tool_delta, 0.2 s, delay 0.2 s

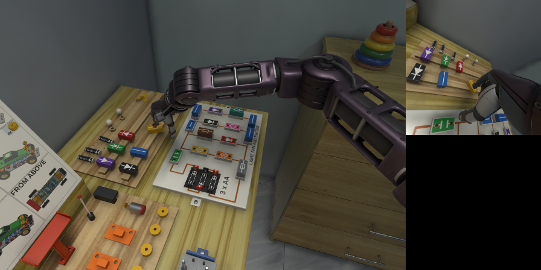R -99 468 506, 1 100 -1, -69 1 73, 37, tips 13 5 105, 12 73 105, 5 37 62, -8 34 56, -18 33 50. Base. Camera 568, 1 70 72, 100 -2 0

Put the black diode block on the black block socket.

R604501523500500454501t500500500i500500500m500500500r500500500l500500500 B500500500
